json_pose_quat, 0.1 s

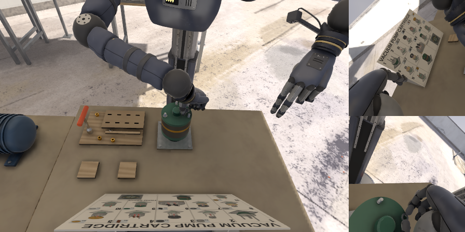R 391 117 991, 0 0 -100, -88 47 0, 3, tips 18 33 106, 19 58 108, 7 44 66, -10 42 58, -22 41 53. L 422 370 1150, 0 0 -100, -91 42 0, 96, tips 15 12 123, 23 -105 125, 7 -106 126, -10 -40 66, -21 -39 60. Base. Camera 864 145 1490, -65 -11 -75, -23 97 6
{"right": {"position": [0.391, 0.117, 0.991], "rotation": [0.002, 0.513, -0.858, 0.001], "gripper": 0.003, "thumb": [0.018, 0.033, 0.106], "index": [0.019, 0.058, 0.108], "middle": [0.007, 0.044, 0.066], "ring": [-0.010, 0.042, 0.058], "little": [-0.022, 0.041, 0.053]}, "left": {"position": [0.422, 0.370, 1.150], "rotation": [0.001, -0.537, 0.843, 0.002], "gripper": 0.096, "thumb": [0.015, 0.012, 0.123], "index": [0.023, -0.105, 0.125], "middle": [0.007, -0.106, 0.126], "ring": [-0.010, -0.040, 0.066], "little": [-0.021, -0.039, 0.060]}, "base": [0.000, 0.000, 0.000]}

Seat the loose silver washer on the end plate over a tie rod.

{"right": {"position": [0.398, 0.119, 0.997], "gripper": 0.000, "thumb": [0.018, 0.036, 0.105], "index": [0.019, 0.055, 0.106], "middle": [0.007, 0.044, 0.067], "ring": [-0.010, 0.041, 0.059], "little": [-0.021, 0.040, 0.053]}, "left": {"index": [0.023, -0.106, 0.124], "little": [-0.021, -0.039, 0.059]}}
